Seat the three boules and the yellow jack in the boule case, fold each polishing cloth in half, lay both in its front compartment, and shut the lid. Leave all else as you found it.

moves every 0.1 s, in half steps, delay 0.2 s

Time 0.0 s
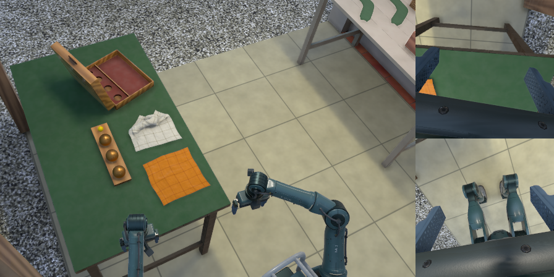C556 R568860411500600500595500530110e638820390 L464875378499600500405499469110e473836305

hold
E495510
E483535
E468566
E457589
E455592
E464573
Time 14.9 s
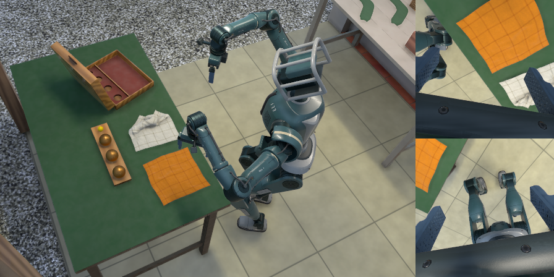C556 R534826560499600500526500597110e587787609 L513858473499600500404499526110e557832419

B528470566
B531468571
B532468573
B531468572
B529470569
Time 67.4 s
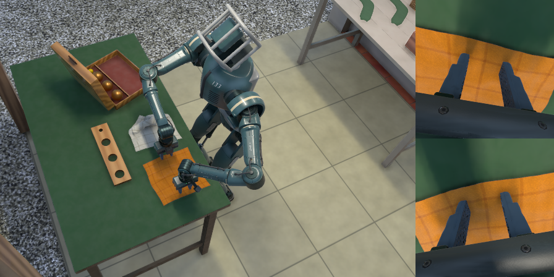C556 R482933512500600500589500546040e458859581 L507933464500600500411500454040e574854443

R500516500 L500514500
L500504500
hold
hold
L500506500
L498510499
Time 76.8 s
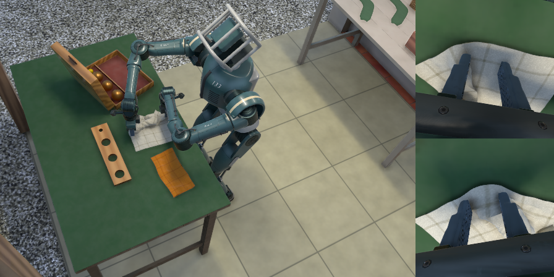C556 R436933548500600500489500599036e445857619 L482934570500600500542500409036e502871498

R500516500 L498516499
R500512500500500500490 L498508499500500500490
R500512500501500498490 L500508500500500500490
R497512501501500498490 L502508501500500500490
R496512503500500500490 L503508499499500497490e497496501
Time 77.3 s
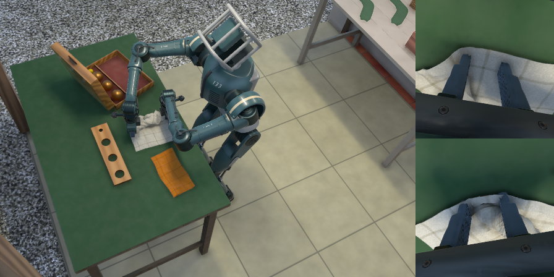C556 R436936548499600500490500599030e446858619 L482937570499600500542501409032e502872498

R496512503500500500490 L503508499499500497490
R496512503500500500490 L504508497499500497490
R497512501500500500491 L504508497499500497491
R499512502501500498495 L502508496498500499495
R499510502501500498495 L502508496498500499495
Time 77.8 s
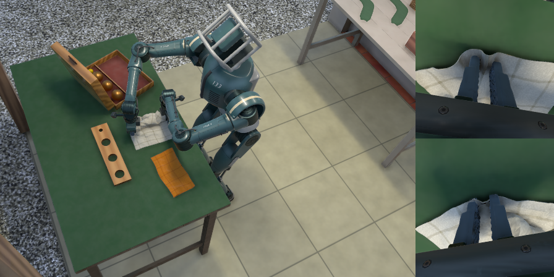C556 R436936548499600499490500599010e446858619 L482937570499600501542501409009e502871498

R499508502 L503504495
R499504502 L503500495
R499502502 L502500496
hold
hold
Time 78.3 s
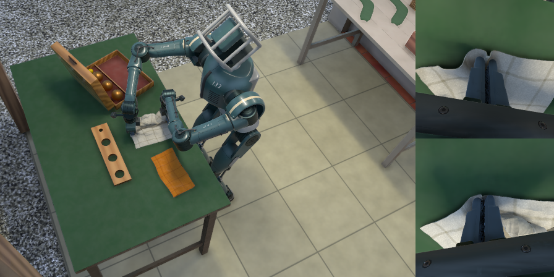C556 R436936548500600500490500600003e446858619 L482937570499600500542501409003e502871498

hold
R500482500500490500500e498482504 L500478500
R500458500500480500500 L500454500
R498432499499472502500 L501434498
R499420502500468500500 L500422496500502500500
R491410509500480500500 L497412488500512500500
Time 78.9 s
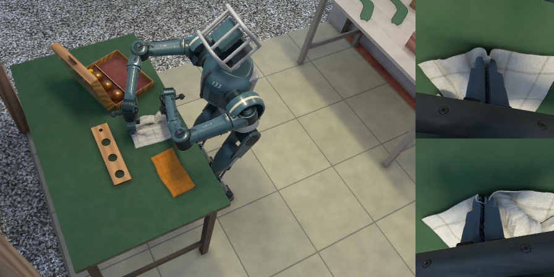C556 R436927548500600500477500597003e445853620 L482928570499600500542500409003e501867497

R485410517500498500500 L494410475498524499500
R481422522500516500500 L494422466498532499500
R480440524502530501500 L493440463501536498500
R482456524503536499500 L490456462501538498500
R483466525501538498500 L487466463500538500500
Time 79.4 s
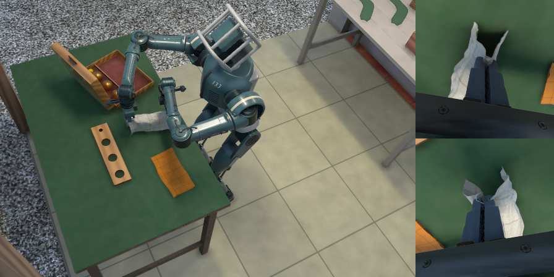C556 R432907552500600499477500597002e445843627 L481908564500600500523500403003e501856490

R485476526500538500500 L484478464498536499500
R488484525500538500500 L483484463498536499500e511484477
R490494524500538500500 L481492462500538500500e513486473
R492500525500536500500 L479498461500538500500
R494502526500536500500 L476502462500538500500
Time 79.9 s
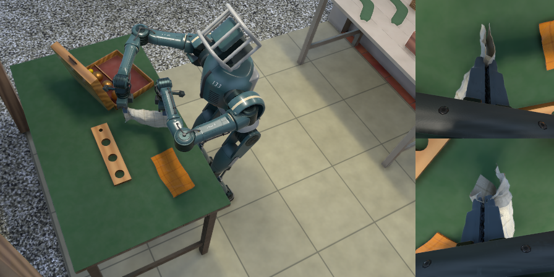C556 R428899559500600500513500599002e445840633 L477900553500600500488500401003e504851483

R496498522500538500500e504492520 L475500465499538502500
R498500521500538500500e504492520 L475502465499536502500
R498502521500536500500e505496522 L472502466500536500500
R500504522502536501500 L469504467500538500500
R502504519502538501500 L468504469500538500500
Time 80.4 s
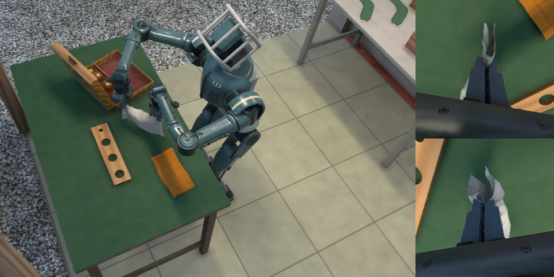C556 R427899566500600499546501589002e447839639 L470900543500600500454500411003e507850478

R505504518500538500500 L467502468500538500500
R506504519500538500500 L464504469500538500500
R507504517500536500500 L461504470499538502500
R508504515500536500500 L463504471499536502500
R506504514500532500500 L467504475500530500500
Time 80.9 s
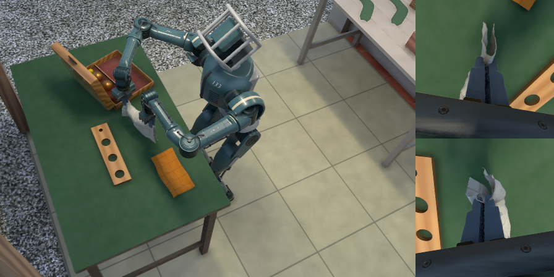C556 R428900571500600500575500567002e448839644 L461902534500600500426500433003e508851476

R504504511500524500500 L476504482500524500500
R502502505501512498500 L486502491500514500500
hold
R500500500500500500500
R500500500
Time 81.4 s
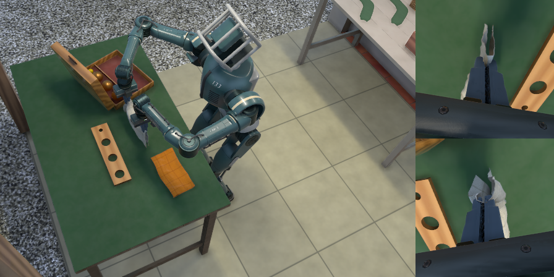C556 R430901574500600500587500549002e448840646 L454902529500600500413500451003e508851477

hold
hold
hold
hold
hold
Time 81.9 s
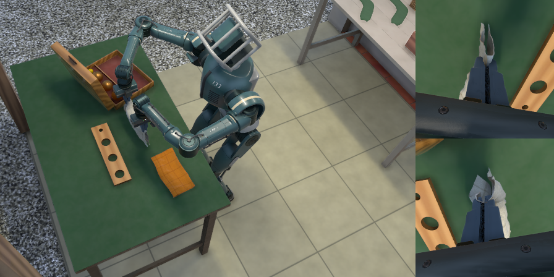C556 R430901574500600500587500549002e448840646 L454902529500600500413500451003e508851477

hold
hold
hold
hold
hold
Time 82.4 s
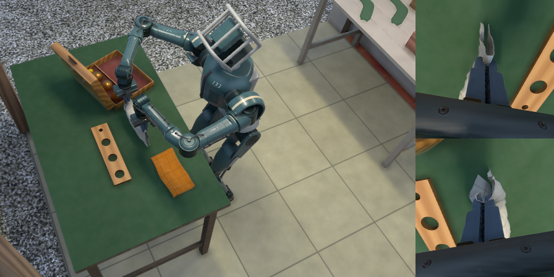C556 R430901574500600500587500549002e448840646 L454902529500600500413500451003e508851477

hold
hold
hold
R502522501 L502520501
R505544503 L505544503
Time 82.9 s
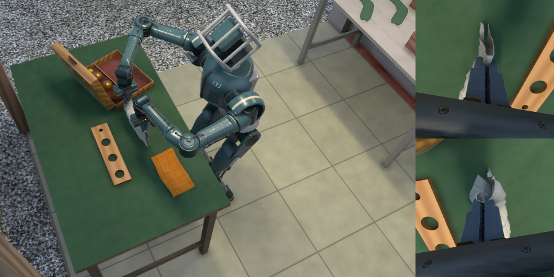C556 R430901574500600500587500549002e448840646 L454902529500600500413500451003e508851477

R514558509 L513558506e504522497
R521562512e503516512 L522562510
R535558519 L533558518
R544550524 L544552524
R550548529 L551548527
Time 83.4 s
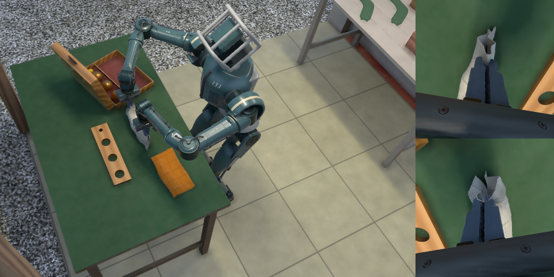C556 R433915576500600500587500549002e449845648 L458915531500600500413500451003e509857476

R550546529 L550546529
R549544528 L549546528
R545542526 L546542524
R539536521 L539536521
R532528518 L532528518
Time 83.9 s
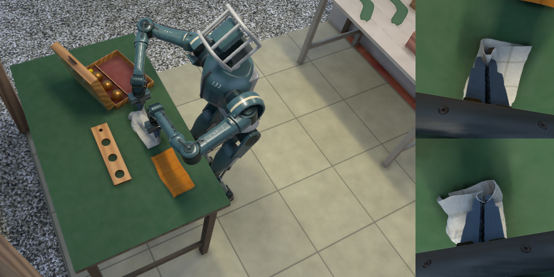C556 R448929584500600500587500549002e451850655 L473930540500600500413500451003e511865476

R528524516 L528524516
R524522514 L524520514
R514512509 L514514507
hold
L500500500
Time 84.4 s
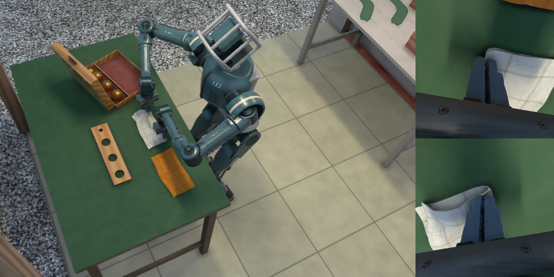C556 R455935588500600500587500549003e453853658 L480936543500600500413500451003e512870477

hold
hold
R500500500500500500519 L500498500500500500519
R500498500
L500496500
R500496500
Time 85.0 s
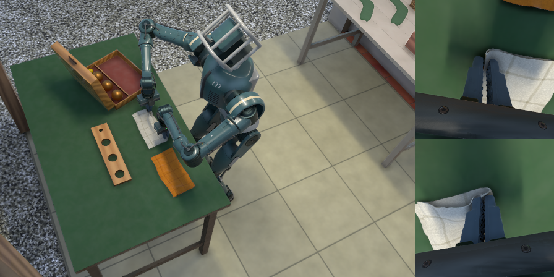C556 R455935588500600500587500549012e453853658 L480936543500600500413500451016e512870477

hold
hold
hold
R500478500 L500478500
R502454496500500500508 L502454496500500500508
R507432486e496466498 L507432486
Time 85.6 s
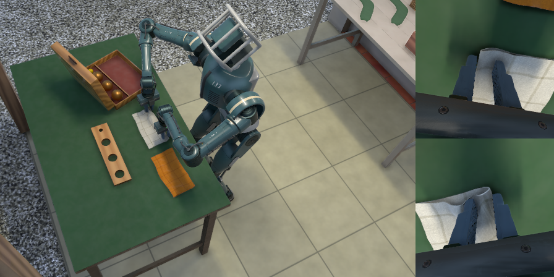C556 R455932588500600500587500549022e453852658 L480933544500600500413500451022e512869476

R515426469 L515426469
R527448444 L530448443e534462448
R537478423 L541480420
R543496412 L544496410
R544500410 L544500408
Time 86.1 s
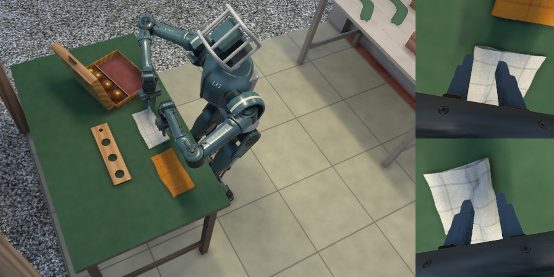C556 R459918579500600500587500549030e449846648 L484919534500600500413500451030e520860465

R545502413 L544502410
R543502412498500499500e490504402 L545502411
R543502412e499502397 L545502411
R545502413 L544502408
R544502414 L544502408
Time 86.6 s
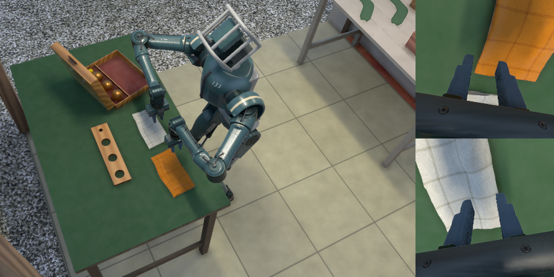C556 R471918554500600500587500549030e445848620 L497919509500600500413500451030e545857448

R542500414 L544502410500500500500
R542500414 L545502413
R541500415 L542502414
R534502434 L534500430
R524500451 L524500450
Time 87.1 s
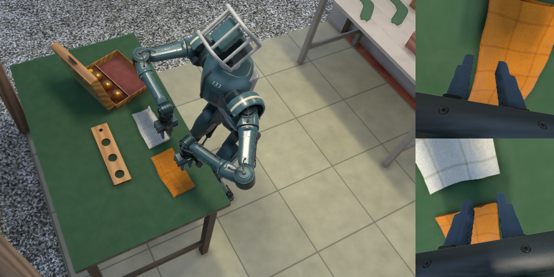C556 R484919528500600500587500549030e451851594 L510920482500600500413500451030e574853443

R512500475 L512500475
R503500493
hold
hold
R502516501 L499518502
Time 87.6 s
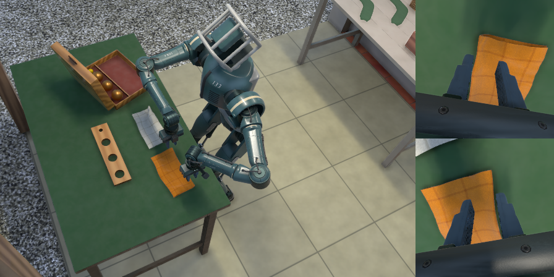C556 R487919522500600500587500549030e454851587 L514920475500600500413500451030e581852443

R502536501 L499536502
R504552502500502500500 L498550504500502500500
R505556503 L498556504e485510499
R506548501 L500548504
R502538501 L499536502
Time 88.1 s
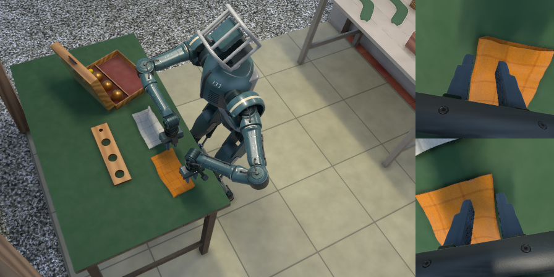C556 R488929522500600500588500548030e455857587 L514930475500600500412500452030e578855443

R500530500 L502530501
R500524500 L502524501
R500514500 L500514500
R500506500500500500470 L498504499500500500470
R499506502
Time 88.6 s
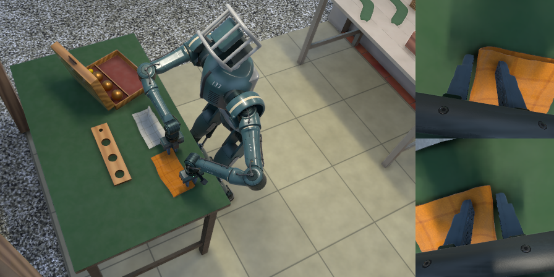C556 R488936522499600500588501548030e456861586 L514937476500600500412500452030e577857443

L501504498
R502506505
L505504498
R500506504 L502504496
hold
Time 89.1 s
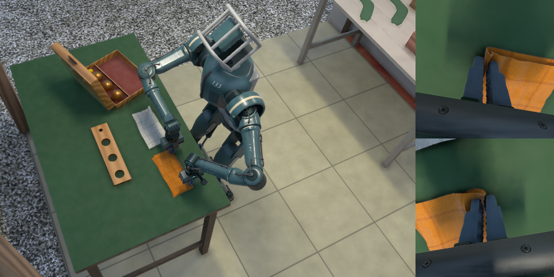C556 R488936522499600499588501548002e455861586 L514937476500600500412500452002e577857443

R500502504 L502500496
R500498504 L502496496
R500498504 L501496498500500500500
hold
hold
hold
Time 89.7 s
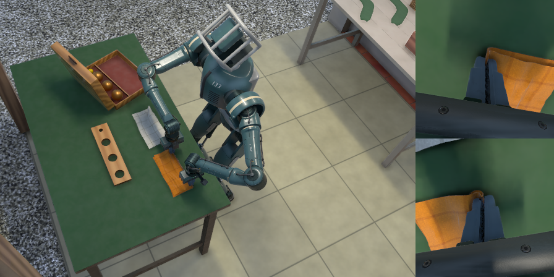C556 R488935522500600500588500548002e455861587 L514937476500600500412500452002e577857443

hold
R490480497 L493480492
R480456490 L481456489
R470432483 L472432484
R464416478 L467414482
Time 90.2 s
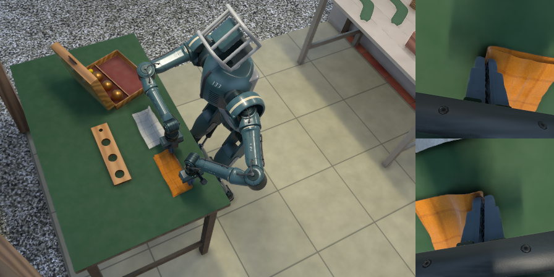C556 R486931521500600500588500548002e455858587 L512932475500600500412500452002e577855443

R464406478 L467406482
R465404481 L466404483
R467404482 L466404483
R468408482 L468408482e475470497
R476426486 L476426486e479474501
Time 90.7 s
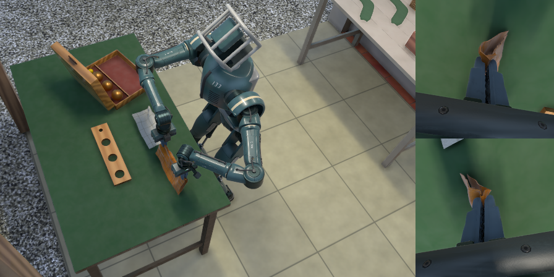C556 R476903515500600500588500548002e454845587 L502904469500600500412500452002e573849443

R483448489 L482446491e484482501
R492472494 L491472496
hold
R500500500
hold
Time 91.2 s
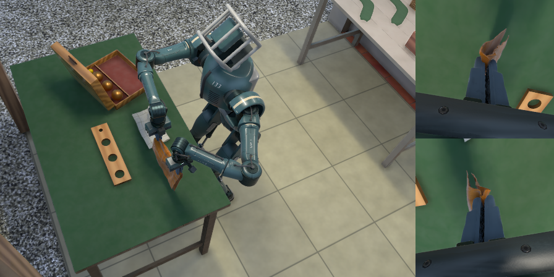C556 R473893513500600500588500548002e455839586 L499894468500600500412500452002e569845443

hold
hold
hold
hold
B500497500
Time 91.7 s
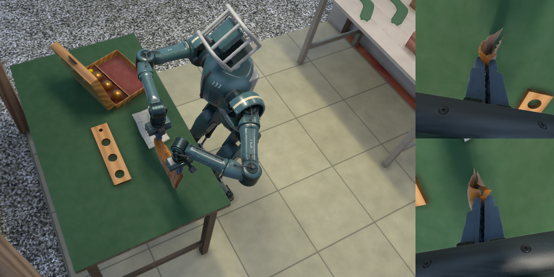C556 R473893513500600500588500548002e455839586 L499894468500600500413500452002e569845443

B499494500
B498490500
B497487500
B497483500
B496480501
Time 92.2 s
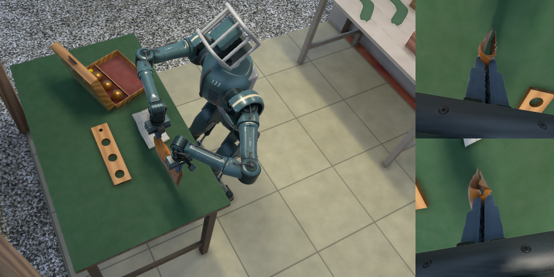C556 R472893518500600500588500548002e454839590 L497894472500600500413500452002e568845447

B496477501
B496475500
B495472500
B494470501
B494468501
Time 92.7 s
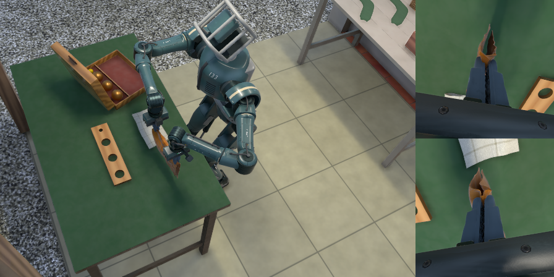C556 R469893529500600500588500548002e450839602 L494895484500600500413500451002e565845459

B494466500
B493464500
B493463501
B493462501
B493462501
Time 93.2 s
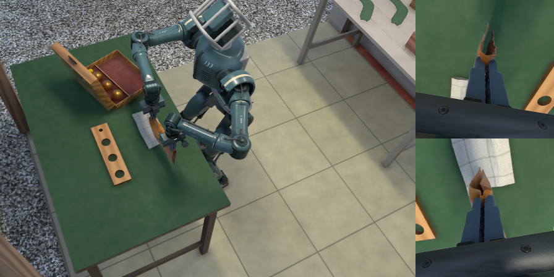C556 R463893550500600500587500549002e445839621 L489894505500600500413500451002e560845478

B493462500
B493462500
B493462501
B494463501
B494464501
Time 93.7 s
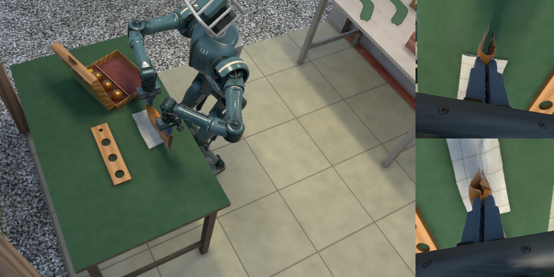C556 R458893571500600500587500549002e439839641 L483894525500600500413500451002e555845499

B494466500
B494468500
B494470501
B495472501
B495474500
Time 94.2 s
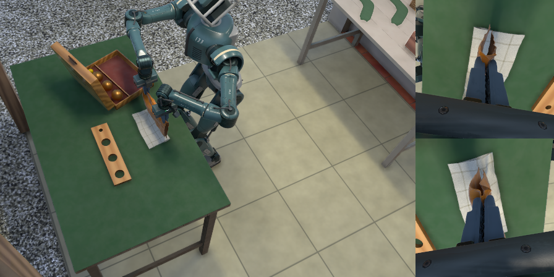C556 R453893587500600500587500549002e434839659 L479894541500600500413500451002e550845517

B496477500
B496481500
B497484501
B498487501
B498490500
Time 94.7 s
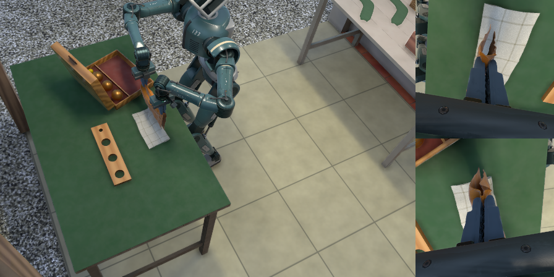C556 R450893598500600500587500549002e430839671 L475894553500600500413500451002e546845529

B499493500
hold
hold
hold
hold
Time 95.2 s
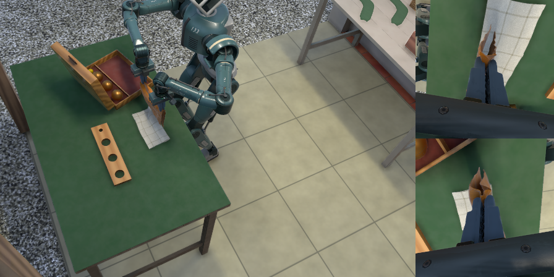C556 R449893601500600500587500549002e429839674 L474894556500600500413500451002e546845532

hold
hold
hold
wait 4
R481500515500498500500 L485498517500498500500
R459498533500494500500 L467498539500494500500
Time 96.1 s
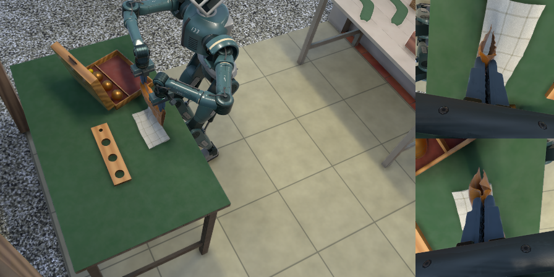C556 R448893601500600500587500549002e429839674 L474894556500600500413500450002e546845532

R437498551500492500500 L450498560500492500500
R422498562500490500500 L441496573500490500500
R417498568500488500500 L435496581500488500500
R416496570502488501500 L432496582500488500500e405490529
R414496569502488501500 L433496581500488500500
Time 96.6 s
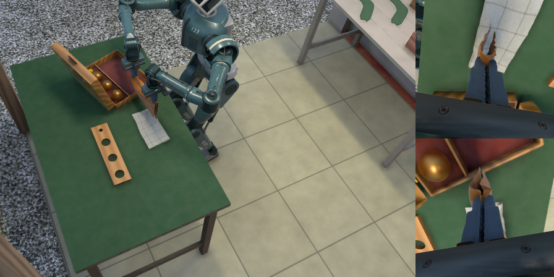C556 R431893615500600499583500556002e422840690 L461894572500600500417500444002e526845535

R414496569500488500500 L433496581500488500500
R414496569500488500500 L433496581500488500500
R417498568502488501500 L433496581500488500500
R415500567502488501500 L431500580501488503500
R415506567502490501500 L430504577501490503500e426492568
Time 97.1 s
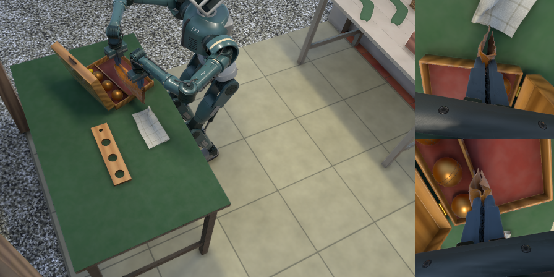C556 R408892634500600500576500565002e419841708 L442893595501600500424501435002e500843548

R414516564500492500500 L425516570500494500500
R416528561 L422528562
R428544551 L431544553
R447556543 L448554541499498502500
R479564532 L479566530
